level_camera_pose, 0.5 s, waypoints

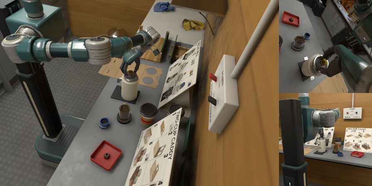R 11 720 848, -1 100 1, -91 -1 -41, 37, tips 15 21 124, 24 72 125, 6 72 125, -10 41 64, -22 40 57. Base. Camera 912, 6 72 69, 100 -8 0
R503680462499600501409499459037t500500500i500500500m500500500r500500500l500500500 B500500500

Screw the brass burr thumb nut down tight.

R503680462499600499498499400036r500499502l501500502
